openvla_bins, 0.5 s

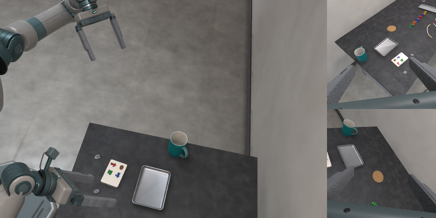R -191 244 1141, 68 25 69, 60 35 -72, 128. L -215 -222 1473, 37 91 17, -77 40 -49, 128. Camera 1445, 13 -63 -77

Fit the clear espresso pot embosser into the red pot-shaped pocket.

132 106 101 128 128 128 255 132 106 101 128 128 128 255
